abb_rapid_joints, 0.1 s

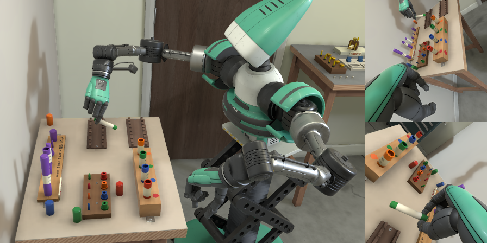R joints 96 46 -71 88 97 -68 -36, 594 -138 127, 23 -6 -97, 30 95 1, 3, tips 15 33 124, 16 58 125, 7 44 67, -10 41 60, -21 40 54. L joints 95 68 -57 69 112 -97 -72, 526 422 187, 18 3 -98, -23 97 -1, 14, tips 15 -26 125, 15 -67 126, 6 -43 74, -10 -40 66, -22 -39 59. Torso joints 220. Base. Camera 956 1001 843, -45 -73 -51, -88 47 9
T_ROB_R: MoveAbsJ [95.8,46.5,-71.2,88.3,96.9,-68.2,-36.1], vmax, fine, tool0;
T_ROB_R: g_MoveTo 2.7;
T_ROB_R: Set_thumb [15.0,33.4,124.5];
T_ROB_R: Set_index [16.0,58.3,125.3];
T_ROB_R: Set_middle [6.6,43.8,67.4];
T_ROB_R: Set_ring [-10.3,41.1,59.8];
T_ROB_R: Set_little [-21.4,40.3,54.4];
T_ROB_L: MoveAbsJ [95.0,67.9,-56.9,69.4,112.4,-97.0,-71.6], vmax, fine, tool0;
T_ROB_L: g_MoveTo 14.4;
T_ROB_L: Set_thumb [15.0,-25.8,124.6];
T_ROB_L: Set_index [15.0,-67.1,125.7];
T_ROB_L: Set_middle [6.4,-43.3,74.0];
T_ROB_L: Set_ring [-10.3,-40.0,66.1];
T_ROB_L: Set_little [-21.7,-38.6,59.3];
Set_torso [219.6];
Set_base [0.0,0.0,0.0];

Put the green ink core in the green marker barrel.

T_ROB_R: MoveAbsJ [97.8,47.6,-72.2,98.9,87.0,-64.2,-28.1], vmax, fine, tool0;
T_ROB_R: g_MoveTo 0.0;
T_ROB_R: Set_thumb [16.2,38.9,122.6];
T_ROB_R: Set_index [16.7,53.2,123.7];
T_ROB_R: Set_middle [6.6,43.8,67.1];
T_ROB_R: Set_ring [-10.1,41.1,59.9];
T_ROB_R: Set_little [-20.8,39.9,54.7];
T_ROB_L: g_MoveTo 14.1;
T_ROB_L: Set_thumb [14.4,-25.9,124.2];
T_ROB_L: Set_index [14.7,-67.5,125.7];
T_ROB_L: Set_middle [6.3,-43.5,74.9];
T_ROB_L: Set_ring [-10.4,-40.1,66.3];
T_ROB_L: Set_little [-21.4,-38.6,59.3];
Set_base [-0.1,-0.1,0.0];
